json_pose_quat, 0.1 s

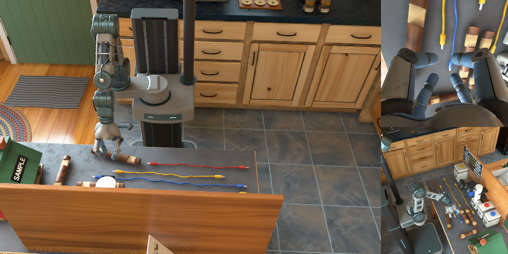R 408 -175 110, 28 -2 -96, 70 -68 22, 41, tips 0 -30 158, 30 0 157, 0 30 158, -31 0 158. Base. Camera 1458 169 1401, -68 0 -73, -1 100 1
{"arm": {"position": [0.408, -0.175, 0.110], "rotation": [0.066, 0.909, 0.392, 0.127], "gripper": 0.041, "thumb": [0.000, -0.030, 0.158], "index": [0.030, 0.000, 0.157], "middle": [0.000, 0.030, 0.158], "ring": [-0.031, 0.000, 0.158]}, "base": [0.000, 0.000, 0.000]}

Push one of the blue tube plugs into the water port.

{"arm": {"position": [0.403, -0.180, 0.100], "rotation": [0.058, 0.923, 0.359, 0.124], "index": [0.031, 0.000, 0.158], "middle": [0.000, 0.031, 0.158], "ring": [-0.030, 0.000, 0.158]}}
